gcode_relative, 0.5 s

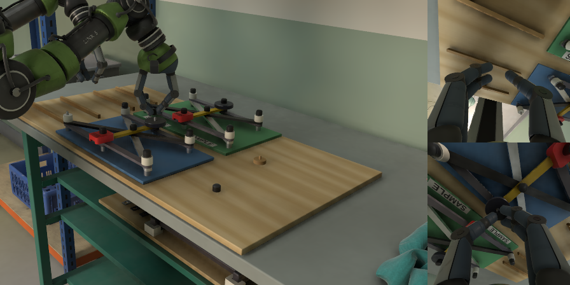R 479 -178 90, -5 3 -100, -79 61 6, 3, tips 0 -10 144, 12 11 146, -12 10 146. L 476 112 107, -1 0 -100, 26 -97 0, 21, tips 0 20 145, 12 -19 146, -12 -18 146. Base. Camera -161 -1029 429, 65 66 -37, 72 -69 4

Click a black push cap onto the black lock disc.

T1 G91 G1 X0.9 Y-2.5 Z-2.3 A0.0 B0.0 C0.0 S0.0
T2 G91 G1 X0.0 Y-1.0 Z-0.5 A0.0 B0.0 C0.0 S21.0
